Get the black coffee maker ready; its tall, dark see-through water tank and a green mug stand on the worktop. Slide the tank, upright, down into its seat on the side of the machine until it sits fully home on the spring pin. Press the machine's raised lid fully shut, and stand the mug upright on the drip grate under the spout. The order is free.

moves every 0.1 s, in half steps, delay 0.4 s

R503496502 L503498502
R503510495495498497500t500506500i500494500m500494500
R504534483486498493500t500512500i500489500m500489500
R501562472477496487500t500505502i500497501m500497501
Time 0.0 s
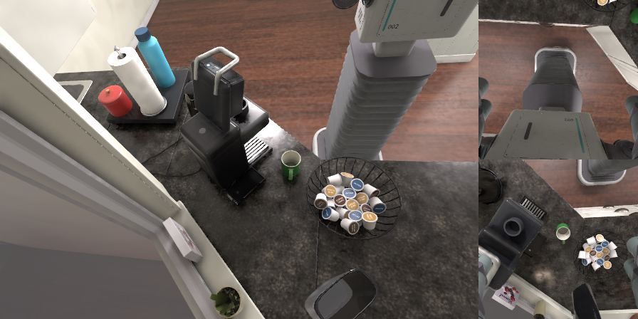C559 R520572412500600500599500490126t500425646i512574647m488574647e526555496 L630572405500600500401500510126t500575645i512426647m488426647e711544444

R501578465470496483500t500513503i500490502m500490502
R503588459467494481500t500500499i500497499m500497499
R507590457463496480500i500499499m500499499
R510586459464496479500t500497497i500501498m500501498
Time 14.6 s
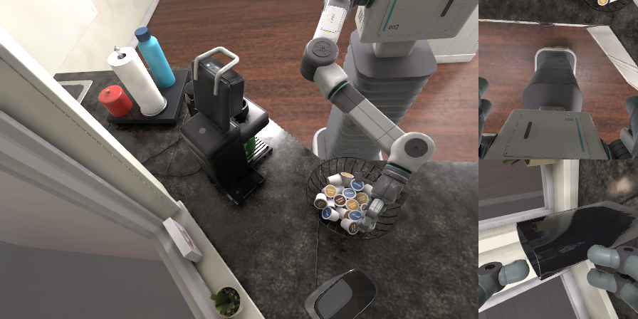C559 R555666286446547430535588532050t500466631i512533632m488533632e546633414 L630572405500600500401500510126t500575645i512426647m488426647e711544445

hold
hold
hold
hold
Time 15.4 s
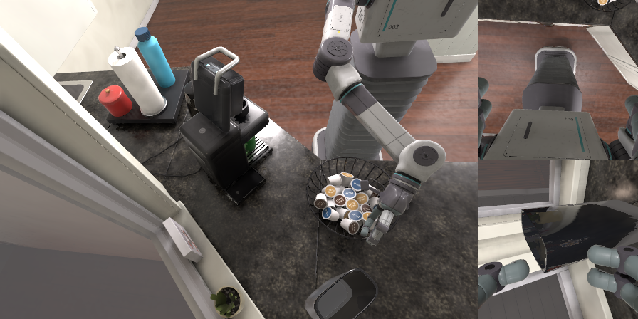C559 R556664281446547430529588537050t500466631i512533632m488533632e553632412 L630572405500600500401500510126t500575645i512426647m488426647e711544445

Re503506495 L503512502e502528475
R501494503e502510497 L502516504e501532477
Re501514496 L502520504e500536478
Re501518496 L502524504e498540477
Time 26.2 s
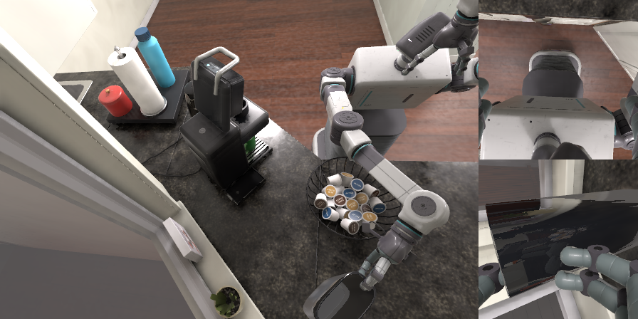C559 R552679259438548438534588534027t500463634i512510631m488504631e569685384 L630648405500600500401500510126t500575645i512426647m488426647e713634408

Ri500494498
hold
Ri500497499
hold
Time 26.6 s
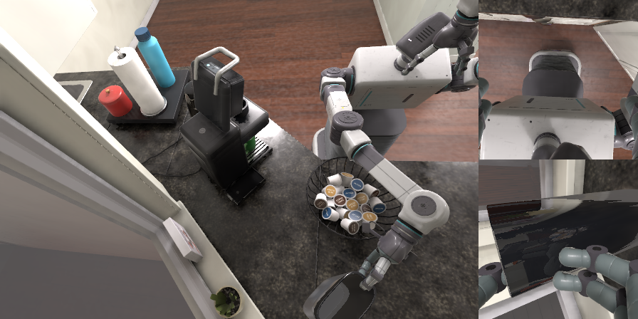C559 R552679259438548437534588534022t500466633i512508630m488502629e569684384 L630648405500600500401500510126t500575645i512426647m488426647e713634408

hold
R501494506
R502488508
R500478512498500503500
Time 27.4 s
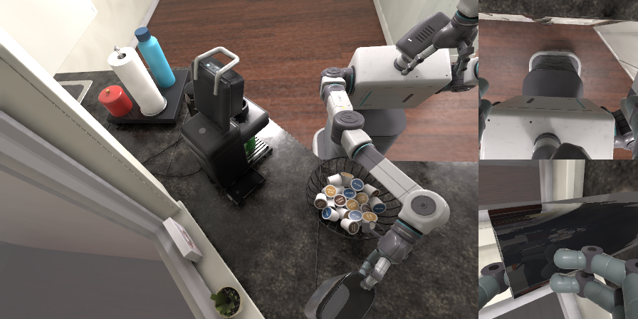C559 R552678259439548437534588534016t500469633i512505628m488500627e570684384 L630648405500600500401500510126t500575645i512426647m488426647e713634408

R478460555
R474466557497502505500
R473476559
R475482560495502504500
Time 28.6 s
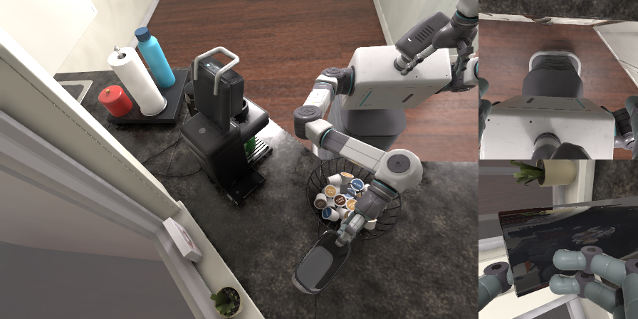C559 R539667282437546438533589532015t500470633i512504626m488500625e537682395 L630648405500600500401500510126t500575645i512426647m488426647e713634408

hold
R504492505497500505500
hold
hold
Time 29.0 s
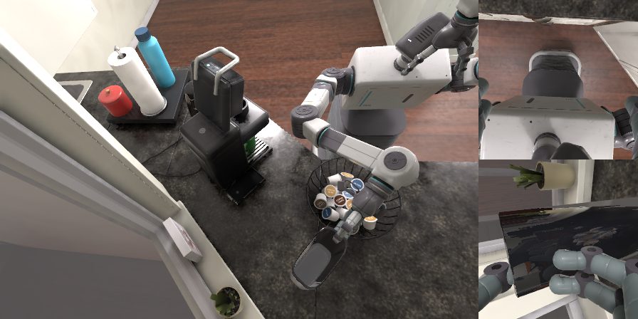C559 R538667283437546438533589532015t500470633i512504626m488500625e535683396 L630648404500600500401500510126t500575645i512426647m488426647e713634408

R505494503 L504494505
L504490505
R505494503e507492500 L504484505e500490500
Re508486503 L503480507e502482501
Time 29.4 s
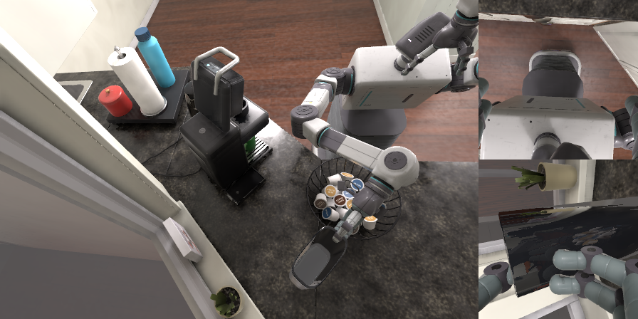C559 R538667283436545438533589532015t500470633i512504626m488500625e535683396 L630648405500600500401500510126t500575645i512426647m488426647e713634408

Re507482507 L504476508497500501500e502478501
Re507486504 L506476506e499480497
R503500502e509484504 L503472502e498478499
Re510480507 L503466502e499470502
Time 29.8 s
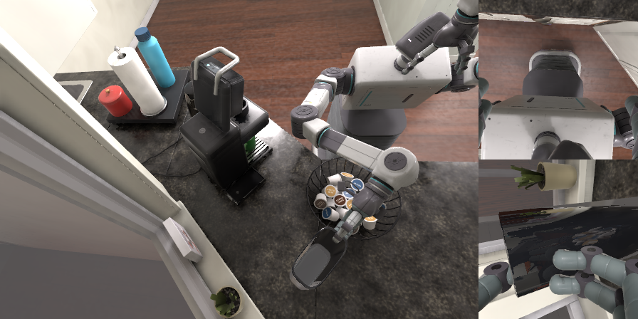C559 R538667283436546438533589532015t500470633i512504626m488500625e535683396 L630647405500600500401500510126t500575645i512426647m488426647e713633408

Re509476508 L504464505e499468502
Re511474509 L504460505e499466502
Re511474509 L504458505e498464503
Re513472509 L503456502e499460504
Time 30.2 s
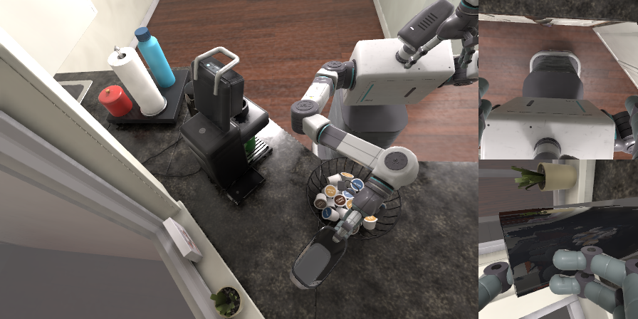C559 R538667283436545438533589531015t500470633i512504626m488500625e535679398 L630641405500600499401500510126t500575645i512426647m488426647e713628410

Re511486502 L503462502e492478502
Re513480506 L503462499e492474497
Re514464512 L502452501e498458503
Re514468512 L504452508e500454507
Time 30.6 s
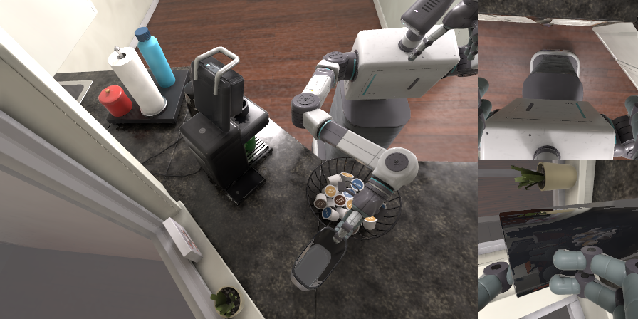C559 R538667283436545438533589531015t500470633i512504626m488500625e535673401 L630634406500600499401500510126t500575645i512426647m488426647e713620411

R503494509e515470510 L504452508e497456508
Re516470508 L503452502e497456508
Re517470507 L503454499e497456508
R503494502e519470508 L503454499e497458508
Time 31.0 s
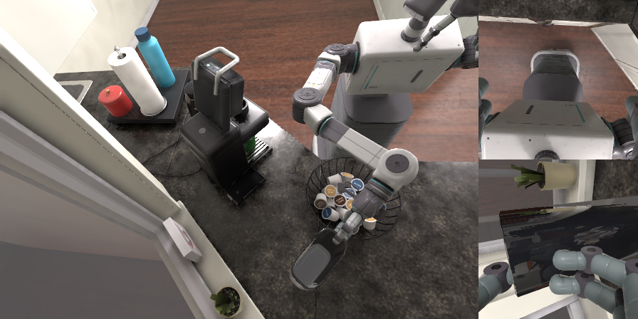C559 R538667283436545438533589532015t500470634i512504626m488500625e536668403 L630625405500600499401500510126t500575645i512426647m488426647e712613413

Re517470507 L504454501e497458508
Re517472507 L505454503e497458508
Re518474505 L505456503e498460506
Re518472505 L503458502e497460505
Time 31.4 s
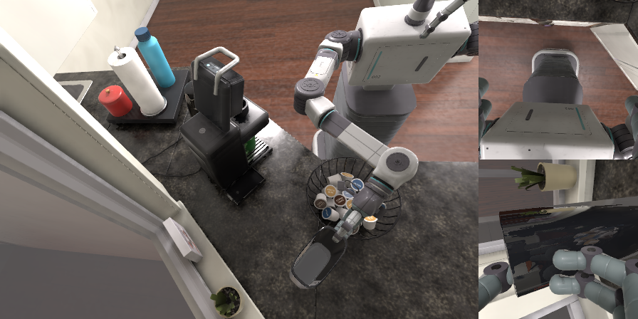C559 R538667283436545438533589531015t500470634i512504626m488500625e538661406 L630616406500600499401500510126t500575645i512426647m488426647e712603416

Re518472505 L503462502e499460504
R504492505e519474503 L503464502e499462504
Re518480502 L503468502e499470502
Re514486500 L503472502e496478502
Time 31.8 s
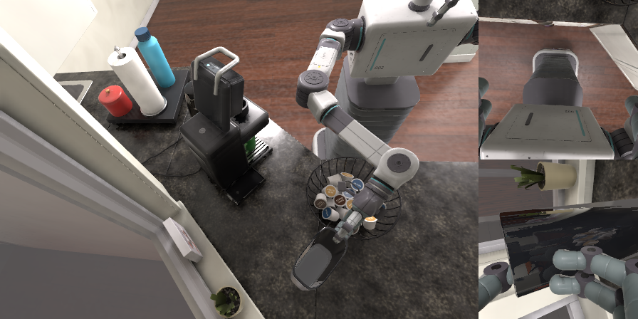C559 R538667283436545438533589532015t500470634i512504626m488500625e540655408 L630607405500600499401500510126t500575645i512426647m488426647e712594418

R502490504e513488499 L503474502502500501500e496480502
Re513492499 L505480503e497486501
R504486505 L505482503e496488499
L505488503e497494498
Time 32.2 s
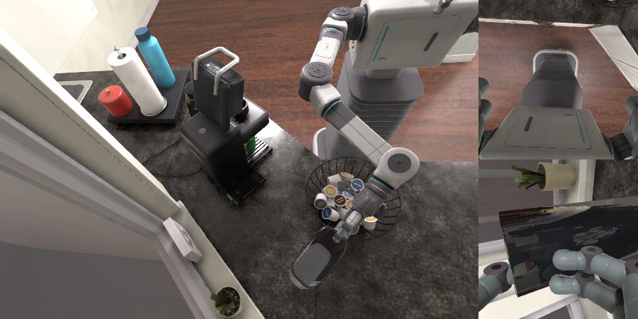C559 R538667283436545438533589531015t500470634i512504626m488500625e542649410 L630600405500600499401500510126t500575645i512426647m488426647e712586419

hold
L504494505
hold
hold
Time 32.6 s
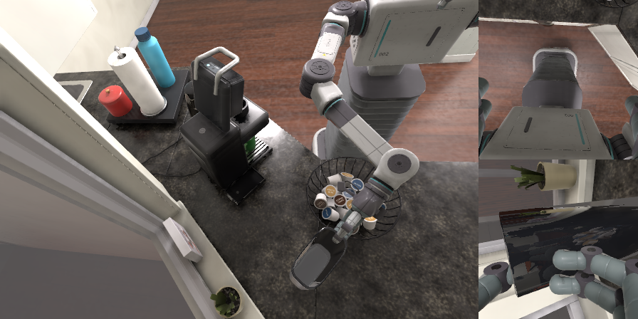C559 R538667283436545438533589532015t500470633i512504626m488500625e543647410 L630596405500600500401500510126t500575645i512426647m488426647e712582420

hold
R503488507
R502488508
R498490513
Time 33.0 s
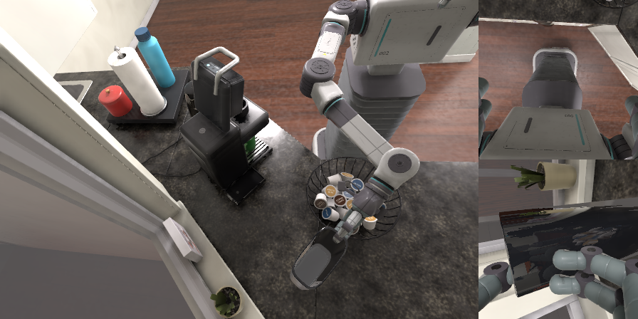C559 R538667283436545438533589532015t500470634i512504626m488500625e543647410 L630596404500600500401500510126t500575645i512426647m488426647e712581420

R493490522
R484490532
R477488542
R469490554498502503500
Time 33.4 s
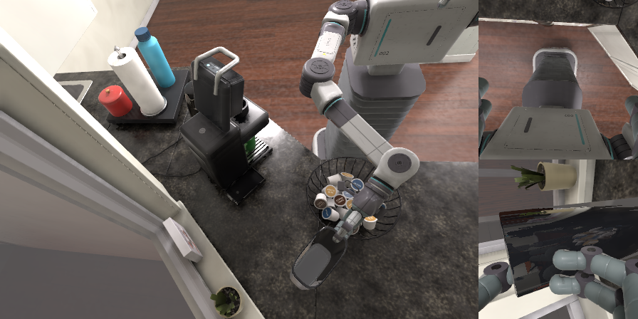C559 R538667283436545438533589532015t500470634i512504626m488500625e543646411 L630596405500600500401500510126t500575645i512426647m488426647e712581420

R463490567
R457490577496502502500
R452486583496502502500
R447488592
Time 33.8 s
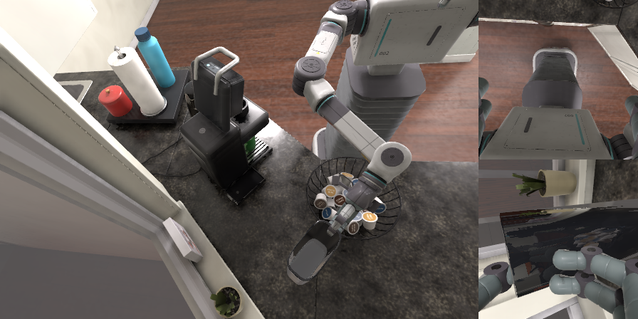C559 R535667289436545438532589531015t500470634i512504626m488500625e536647414 L630596404500600500401500510126t500575645i512426647m488426647e712581420

R448488593499504502500e435496570
R446488596
R449484596
R451488597496502502500
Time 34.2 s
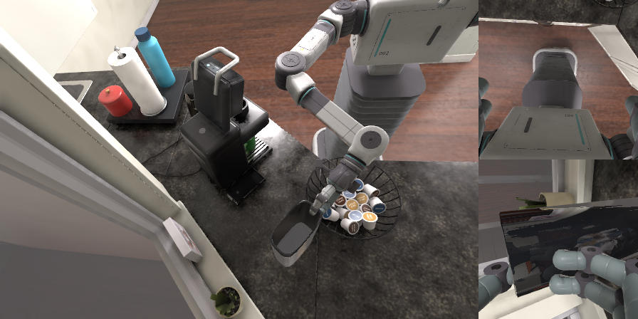C559 R525666303435545438533589530015t500470634i512504626m488500625e521647425 L630596405500600500401500510126t500575645i512426647m488426647e712581420

R450488598
R451488597499502502500
R453486593
R457488587499502502500
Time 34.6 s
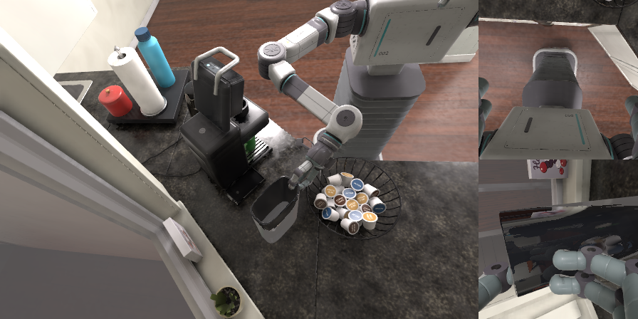C559 R514666322435546439534589530015t500470634i512504626m488500625e507647442 L630595405500600500401500510126t500575645i512426647m488426647e712581420

R459490581501502503500
R462490573
R462492566502500504500
R464494558502498504500
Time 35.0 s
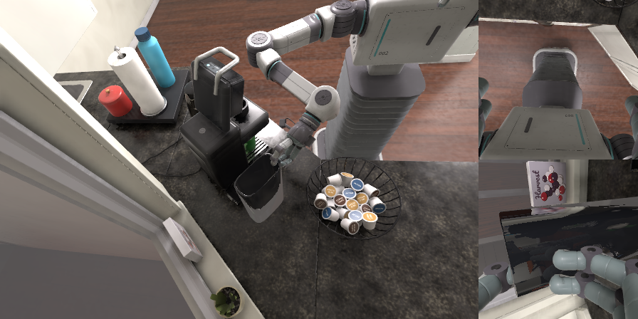C559 R503665341435546440535589530015t500470634i512504626m488500625e498648461 L630595405500600500401500510126t500575645i512426647m488426647e712581420

R468494548502498504500
R474494540502498504500
R477494531502500504500
R485492523501500503500
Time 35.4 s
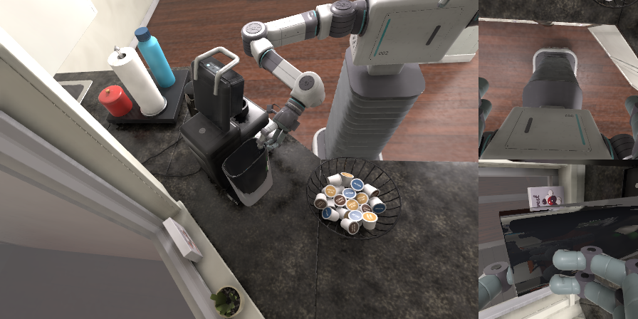C559 R494665356434547441535588531015t500470634i512504626m488500625e494647478 L630595405500600500401500510126t500575645i512426647m488426647e713582420

R488492518501500503500
R493492514501498503500
R496492509
hold
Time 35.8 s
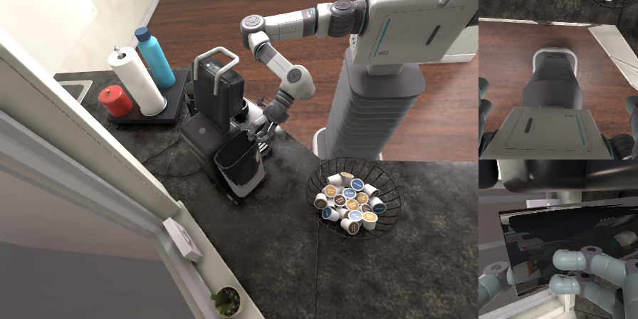C559 R487666364435549442535587535015t500470634i512504626m488500625e493647487 L630595405500600500401500510126t500575645i512426647m488426647e713582420

hold
hold
hold
hold
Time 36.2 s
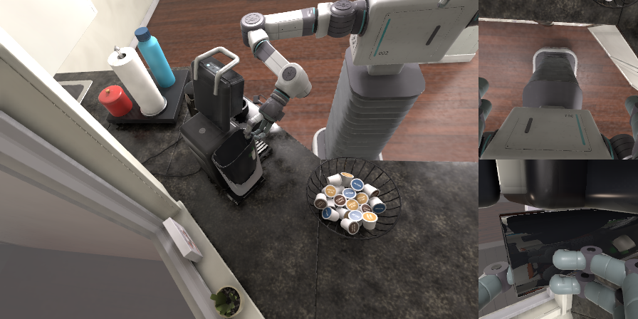C559 R484666366436550442535586537015t500470633i512504626m488500625e493647491 L630595405500600500401500510126t500575645i512426647m488426647e713582420

R506488506
hold
hold
hold
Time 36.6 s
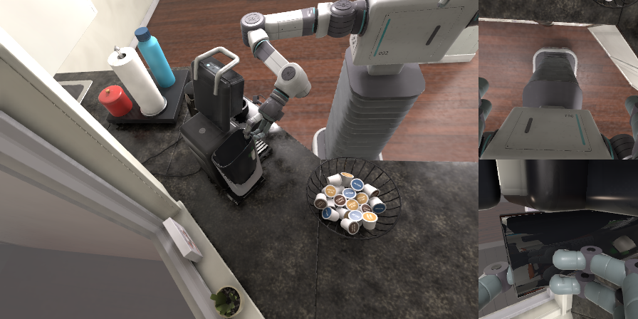C559 R484666366436550442535586537015t500470633i512504626m488500625e493647491 L630595405500600500401500510126t500575645i512426647m488426647e713582420

R502498501498502503500
R499506497498506503500
R496508495
R494506494496504502500
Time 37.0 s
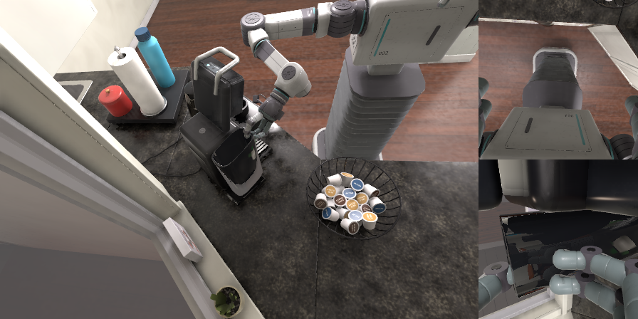C559 R484665366436550442535586537015t500470633i512504626m488500625e493647491 L630595405500600500401500510126t500575645i512426647m488426647e713582420

R494502494496504502500
R494500491494504501500
R492500490
R491500492494502501500
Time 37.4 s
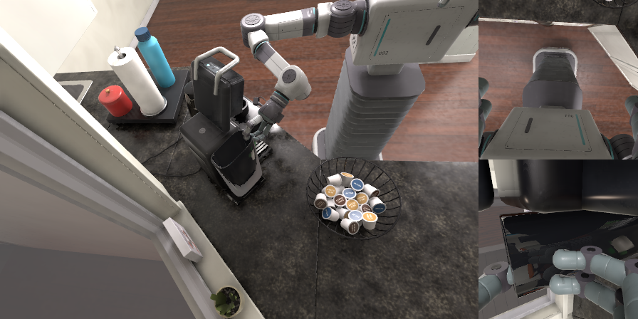C559 R483668365434550444536586536015t500470633i512504626m488500625e493647489 L630595405500600500401500510126t500575645i512426647m488426647e713582420

R498498499491502506500
R507498507489502509500
R514502512489502509500
R515504514489500509500
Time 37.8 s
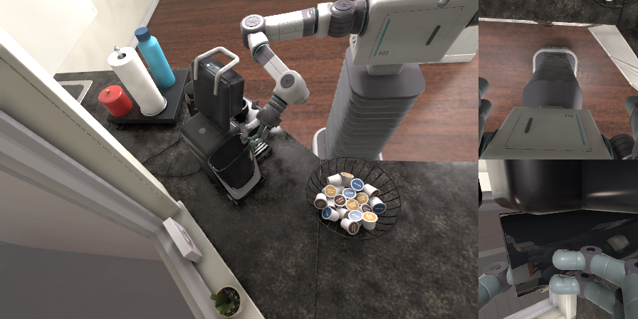C559 R481670363434550445538586533015t500470633i512504626m488500625e493647487 L630595405500600500401500510126t500575645i512426647m488426647e712582420

R515504514491500511500
R515504514492500509500
R514504512493500507500
R514504512492500504500
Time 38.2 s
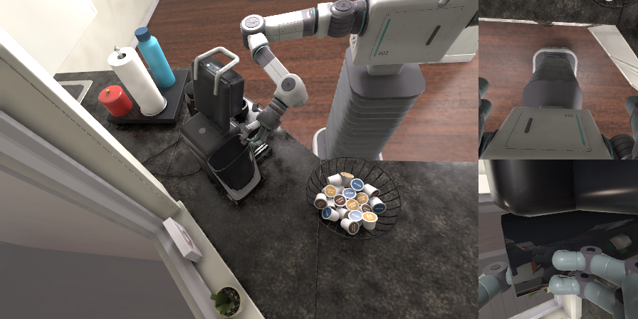C559 R481671363432546443536589528015t500469634i512504625m488499624e493648488 L630595405500600500401500510126t500575645i512426647m488426647e712582420

R511502509
hold
R502498504498500503500
hold
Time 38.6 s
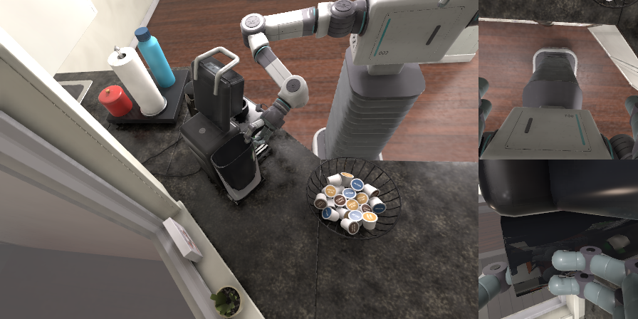C559 R484673365430540441532591525015t500469634i512503625m488499624e493648490 L630595405500600500401500510126t500575645i512426647m488426647e712582420

hold
R503492502498500503500
hold
hold
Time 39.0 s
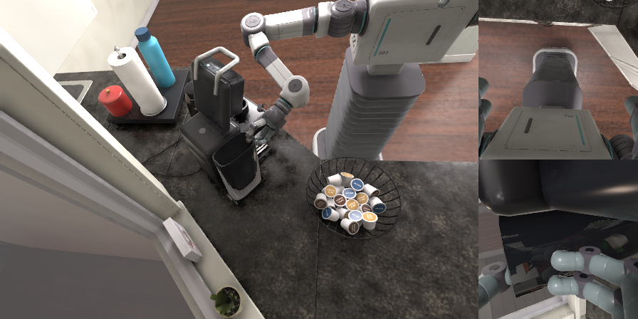C559 R485673366430539440532592523015t500468633i512503625m488498624e493648491 L630595405500600500401500510126t500575645i512426647m488426647e712582420

hold
hold
hold
hold
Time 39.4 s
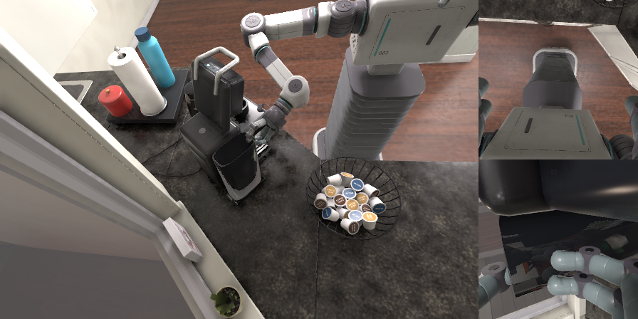C559 R485673366430539440531592523015t500468633i512503625m488498624e493648491 L630595405500600500401500510126t500575645i512426647m488426647e712582420

hold
Rt500506497m500500504
R503496502500500500500t500505497i500504504m500504505
Rt500502497i500515506m500515507
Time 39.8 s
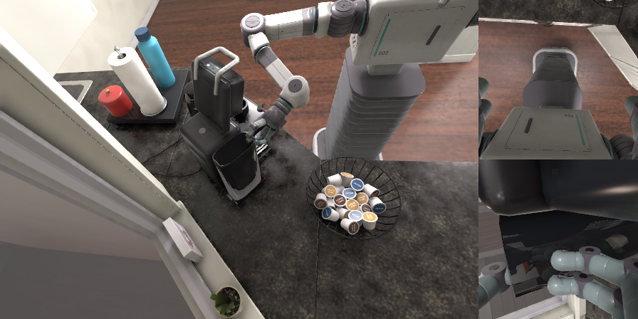C559 R485673366430539440531592523015t500468633i512503625m488498624e493648491 L630595405500600500401500510126t500575645i512426647m488426647e712582420

Rt500498498i500525507m500527508
Ri500528506m500531507
Rt500497498i500524504m500528505
Rt500498498i500512501m500521501
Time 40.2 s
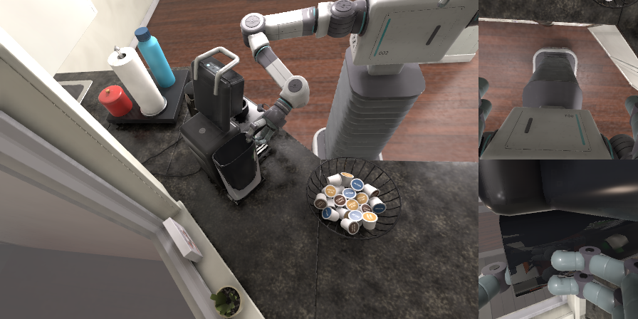C559 R485673366430540440532592524015t500468634i512503625m488498624e493648491 L630595405500600500401500510126t500575645i512426647m488426647e712582420

Ri500504500m500507500
Ri500499500m500500499
Rm500497500
hold
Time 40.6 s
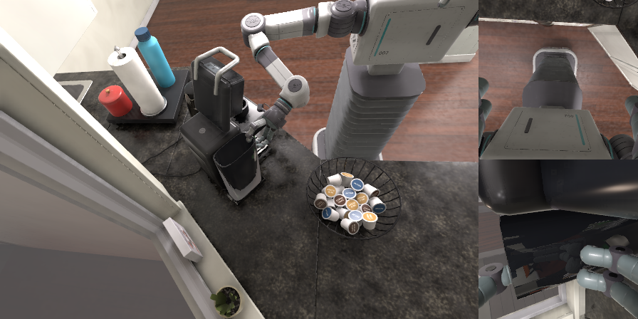C559 R485673366430540441532592524046t500466632i512530632m488527632e493648491 L630595405500600500401500510126t500575645i512426647m488426647e712582420

Rt500501499
hold
Rt500502499
R502484504501500498500
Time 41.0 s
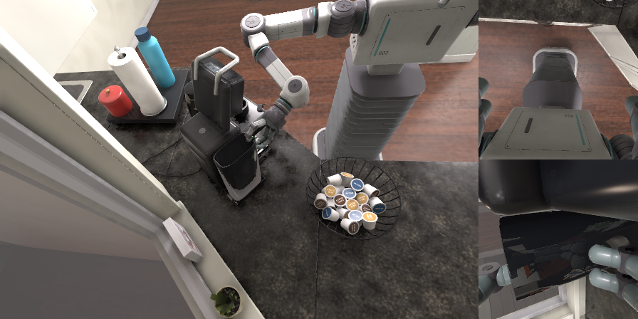C559 R485673366430539440532592523053t500464631i512534632m488534632e493648491 L630595405500600500401500510126t500575645i512426647m488426647e712582420

R499468502506500494500
R501454503509500494500t500501500
R507448504511498495500
R521444516508498496500
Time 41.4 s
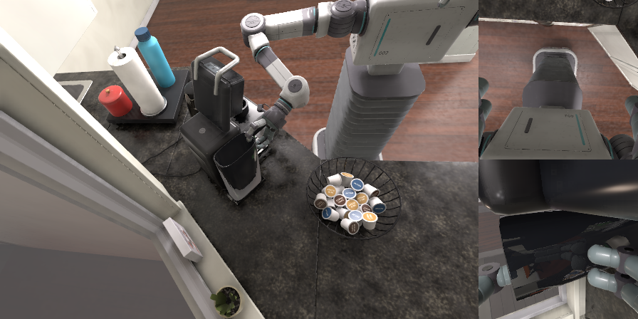C559 R485674366430539440532592523051t500465631i512533632m488534632e493648491 L630595405500600500401500510126t500575645i512426647m488426647e712582420

R535434530504500498500
R536420533499502502500
R523398523497502505500
R511386509497500505500
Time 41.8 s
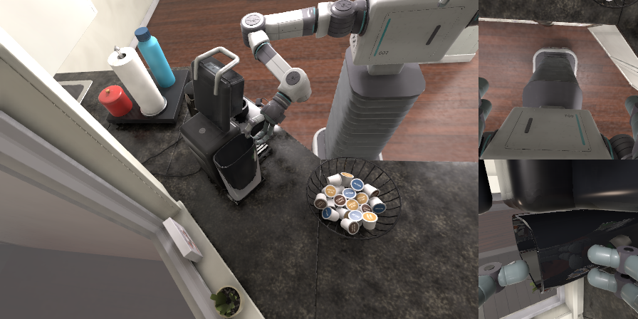C559 R485667366432545443535589529050t500466630i512533632m488533632e493647490 L630595405500600500401500510126t500575645i512426647m488426647e712582420

R502380501497500505500
R498382496496502507500
R497384498496502507500
R497380498496502507500
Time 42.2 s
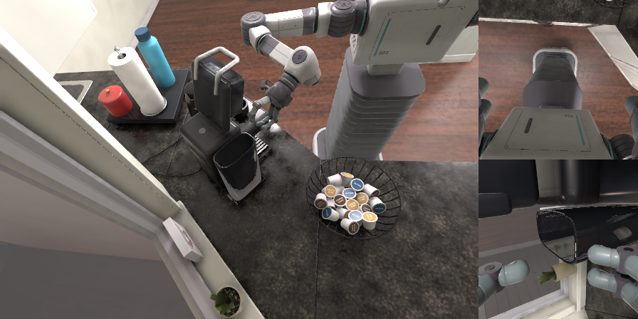C559 R490651371432545443535589529050t500466630i512533632m488533632e493646490 L630595405500600500401500510126t500575645i512426647m488426647e712582420

R497380501496502507500e506476451
R494382501496502507500e509472453
R489382505496504507500e512468453
R479390510497506505500
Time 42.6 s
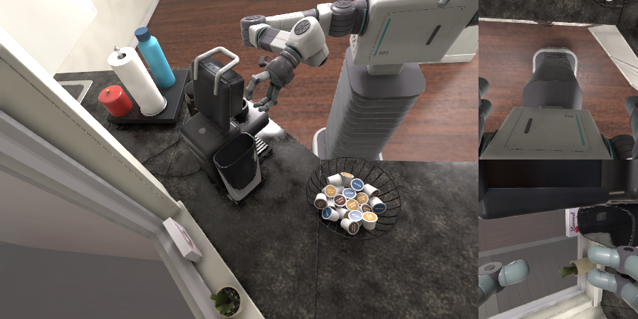C559 R490627371430541442531591527050t500466630i512533632m488533632e493644483 L630595405500600500401500510126t500575645i512426647m488426647e712582420

R466392516498508503500
R446414527500510500500
R428448541502514497500
R414482551503518492500
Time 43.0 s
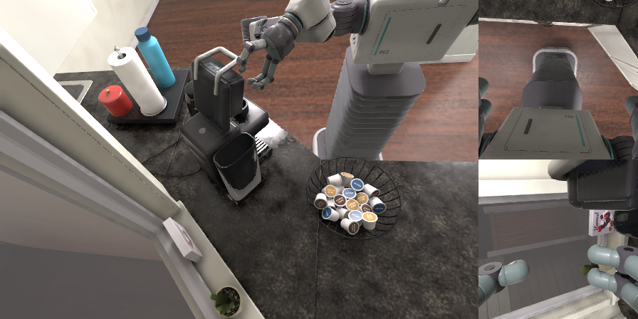C559 R487603371427537442528593524050t500466630i512533632m488533632e495638473 L630595405500600500401500510126t500575645i512426647m488426647e713581420

R406510555504520491500
R402520541504516491500
R400518518503512492500
R413510498503508495500
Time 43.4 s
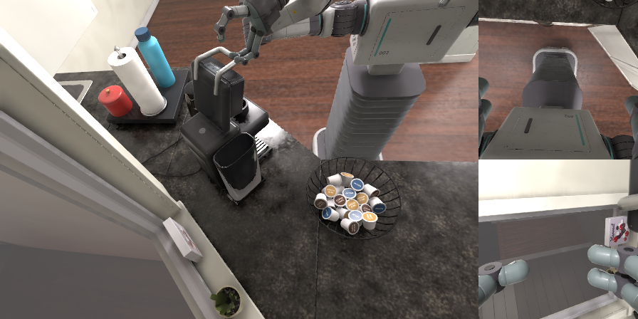C559 R477587375424538448530593522050t500466630i512533632m488533632e497634468 L630595404500600500401500510126t500575645i512426647m488426647e712581420

R438504485e504492491
R467498485
R488494497
R501494503
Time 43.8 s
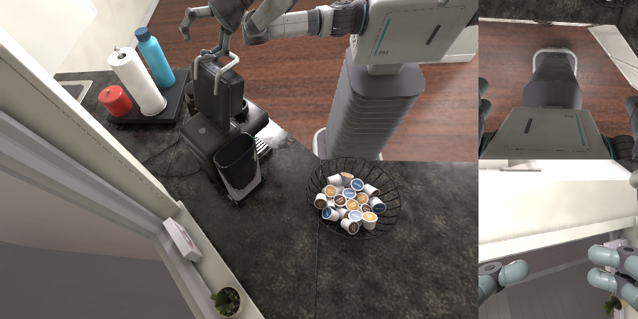C559 R456590383421544458539590521050t500466630i512533632m488533632e496635471 L630595405500600500401500510126t500575645i512426647m488426647e712581420

hold
hold
hold
hold
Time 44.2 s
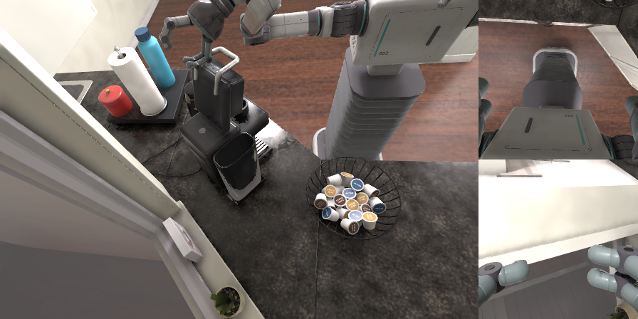C559 R446591380421546459540589521050t500466630i512533632m488533632e496634470 L630595404500600500401500510126t500575645i512426647m488426647e712582420

R504498501
hold
R503496502
hold
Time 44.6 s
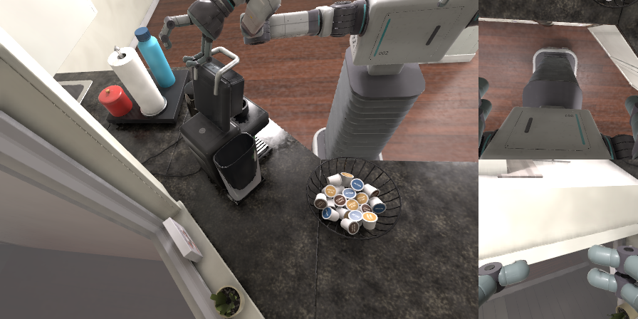C559 R446591381421545459540589521050t500466630i512533632m488533632e496634470 L630595405500600500401500510126t500575645i512426647m488426647e712582420

hold
R507518507
R512540510
R518550517
